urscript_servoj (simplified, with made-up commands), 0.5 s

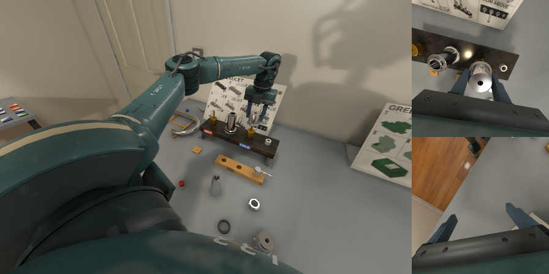R joints 138 55 -112 95 -62 106 -117, 418 -308 394, 0 1 -100, 42 91 1, 110. L joints 100 35 -102 57 -80 90 36, 598 304 208, 0 -1 -100, 26 -96 0, 47. Torso joints 455. Base. Head 47 40. Camera 87 62 532, 52 56 -64, 73 -68 0
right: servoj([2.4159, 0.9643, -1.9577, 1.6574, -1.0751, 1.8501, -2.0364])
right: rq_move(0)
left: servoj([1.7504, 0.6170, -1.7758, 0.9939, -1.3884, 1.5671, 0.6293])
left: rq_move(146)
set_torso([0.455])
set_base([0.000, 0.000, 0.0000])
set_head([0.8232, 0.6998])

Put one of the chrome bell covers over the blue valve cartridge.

left: servoj([1.6409, 0.6273, -1.7929, 1.0194, -1.4294, 1.4445, 0.6449])
left: rq_move(163)
set_base([0.000, 0.000, 0.0001])
set_head([0.8205, 0.6994])
